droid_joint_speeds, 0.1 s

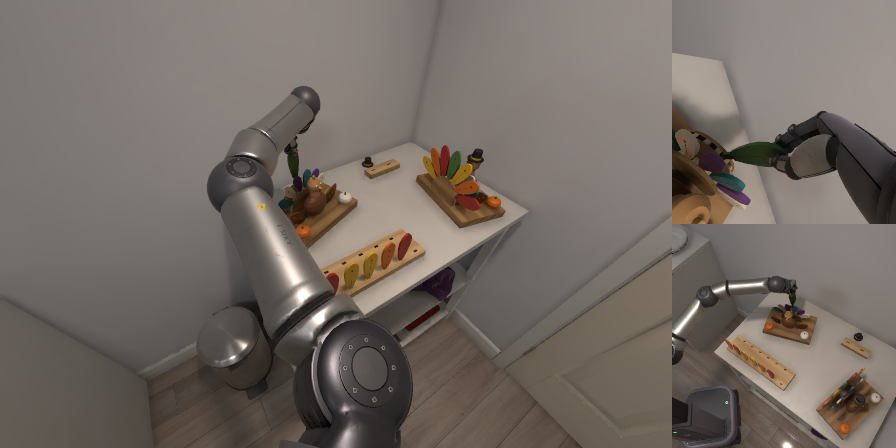R joints 109 37 -94 59 107 -66 -81, 336 -720 1065, -9 -25 -96, 89 -45 3, 1, tips 12 32 104, 20 46 106, 5 45 105, -9 36 46. Torso joints 779. Base. Head -78 45. Camera 68 -83 1455, 15 -69 -71, -98 -21 0

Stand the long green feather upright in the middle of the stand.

[-0.04, -0.03, 0.07, 0.08, 0.07, 0.06, -0.22, 1.00, 0.000, 0.000, 0.000, 0.000, 0.000, 0.000, 0.000, 0.000, 0.000, 0.000, 0.000, 0.000, 0.000, 0.000, 0.000, 0.00, 0.00, 0.00]
